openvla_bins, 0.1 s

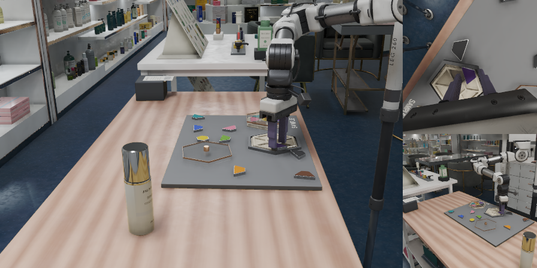R 202 18 1198, 2 94 35, -65 28 -71, 39. Base. Camera 479, -2 -94 -35

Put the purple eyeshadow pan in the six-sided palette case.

128 128 128 128 128 128 90 128 128 128
